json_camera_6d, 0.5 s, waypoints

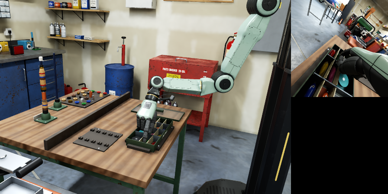R 9 182 1164, -8 96 27, -38 22 -90, 0, tips 42 93 113, 37 134 144, 7 48 77, -14 45 71. Base. Camera 562, 5 -95 -32
{"arm": {"position": [0.009, 0.182, 1.164], "rotation": [0.920, 0.172, -0.352, -0.384, 0.220, -0.897], "gripper": 0.000, "thumb": [0.042, 0.093, 0.113], "index": [0.037, 0.134, 0.144], "middle": [0.007, 0.048, 0.077], "ring": [-0.014, 0.045, 0.071]}, "base": [0.000, 0.000, 0.000]}

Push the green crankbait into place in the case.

{"arm": {"position": [0.007, 0.184, 1.163], "rotation": [0.934, 0.160, -0.318, -0.349, 0.230, -0.909], "gripper": 0.000, "thumb": [0.042, 0.093, 0.113], "index": [0.036, 0.130, 0.146], "middle": [0.007, 0.048, 0.077], "ring": [-0.014, 0.045, 0.071]}, "base": [0.000, 0.000, 0.000]}
